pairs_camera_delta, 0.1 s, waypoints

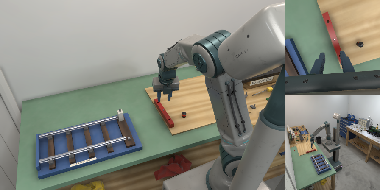R 100 15 1096, -1 66 75, 100 -6 7, 36. Camera 846, -1 -78 -63

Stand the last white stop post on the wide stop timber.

position x=+103 y=-9 z=+10 rotation rx=+0.0 ry=+3.1 rz=+2.5
